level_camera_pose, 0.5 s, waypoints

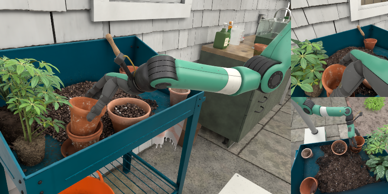R -139 345 623, -66 74 -14, -22 -1 97, 105, tips 22 -7 153, 30 122 156, 5 115 155. Camera 1300, 4 44 90, 100 -9 0
R465586406434574486478499597105t500500500i500500500m500500500

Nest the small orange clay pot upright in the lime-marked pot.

R463598405441580489477497597088t500528503i500488503m501492500
